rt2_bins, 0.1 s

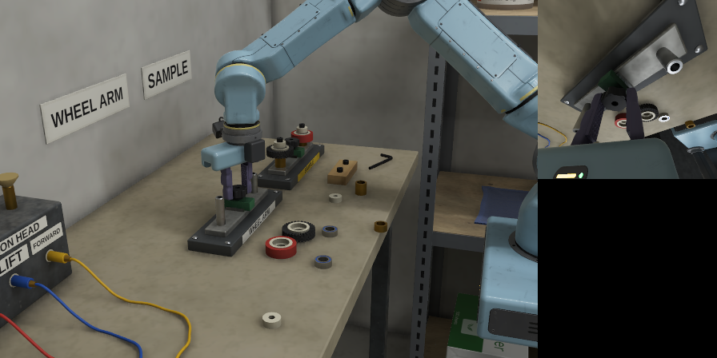R 601 145 917, 1 0 -100, -47 -88 0, 31. Camera 190 1119 1337, 33 -87 -36, -94 -34 -3

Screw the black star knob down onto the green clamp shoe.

0 127 129 128 128 128 108 252
